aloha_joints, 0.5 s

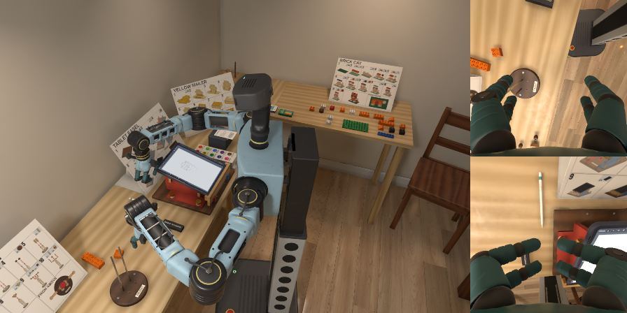R joints 78 23 -77 79 76 -101 159, 525 -105 181, -3 -9 -100, -25 -96 9, 19, tips 19 -17 109, 19 18 109, -19 18 109, -19 -18 109. L joints 86 78 -80 122 100 -89 41, 393 269 232, -1 -17 -98, -100 7 0, 107, tips 19 61 131, 19 -61 131, -19 -61 131, -19 62 131. Torso joints 712. Base. Camera 57 952 1212, 6 -77 -64, -100 -9 1
[1.499, 1.355, -1.395, 2.131, 1.744, -1.551, 0.713, 0.95, 0.019, 0.061, 0.131, 0.019, -0.061, 0.131, -0.019, -0.061, 0.131, -0.019, 0.062, 0.131, 1.367, 0.397, -1.339, 1.378, 1.325, -1.766, 2.770, 0.17, 0.019, -0.017, 0.109, 0.019, 0.018, 0.109, -0.019, 0.018, 0.109, -0.019, -0.018, 0.109, 0.712, 0.000, 0.000, 0.000]

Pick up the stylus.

[1.499, 1.356, -1.395, 2.132, 1.744, -1.551, 0.714, 0.96, 0.018, 0.062, 0.131, 0.019, -0.061, 0.131, -0.019, -0.061, 0.131, -0.019, 0.062, 0.131, 1.219, 0.286, -1.406, 1.110, 1.197, -1.552, 2.641, 0.17, 0.019, -0.017, 0.109, 0.019, 0.018, 0.110, -0.019, 0.017, 0.110, -0.019, -0.018, 0.109, 0.712, 0.000, 0.000, 0.000]
